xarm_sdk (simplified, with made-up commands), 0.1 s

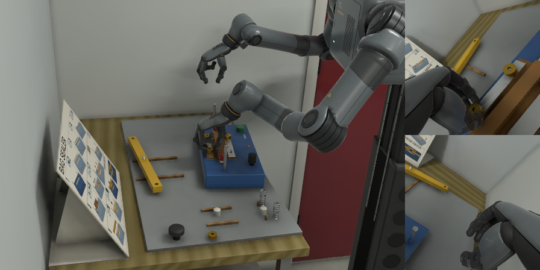R 479 -330 209, 1 -1 -100, 100 0 1, 27, tips 17 25 123, 25 68 124, 6 69 124, -13 40 66. L 494 -26 90, -1 1 -100, -98 21 1, 16, tips 18 -31 123, 25 -64 124, 6 -65 124, -13 -41 63. Base. Camera 591 1430 840, -4 -90 -44, -100 3 3
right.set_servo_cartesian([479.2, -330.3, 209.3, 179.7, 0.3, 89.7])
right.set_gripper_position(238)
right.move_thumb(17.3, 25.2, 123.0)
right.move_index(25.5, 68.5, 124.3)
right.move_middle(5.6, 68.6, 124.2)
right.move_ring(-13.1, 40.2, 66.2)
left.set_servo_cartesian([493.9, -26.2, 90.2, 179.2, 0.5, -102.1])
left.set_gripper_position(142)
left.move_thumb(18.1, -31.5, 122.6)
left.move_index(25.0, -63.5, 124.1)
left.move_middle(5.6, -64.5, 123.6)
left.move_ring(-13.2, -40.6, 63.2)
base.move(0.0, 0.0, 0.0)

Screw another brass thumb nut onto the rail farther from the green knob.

right.set_servo_cartesian([479.4, -330.4, 208.6, 179.7, 0.3, 89.7])
right.set_gripper_position(239)
right.move_thumb(17.2, 25.0, 123.0)
right.move_index(25.2, 69.4, 124.3)
right.move_middle(5.6, 68.8, 124.3)
right.move_ring(-13.3, 40.2, 66.3)
left.set_servo_cartesian([494.4, -25.5, 90.1, 179.2, -0.2, -128.3])
left.set_gripper_position(12)
left.move_thumb(17.1, -41.1, 119.9)
left.move_index(25.1, -59.2, 122.8)
left.move_middle(5.6, -59.4, 121.8)
left.move_ring(-13.2, -40.6, 61.0)
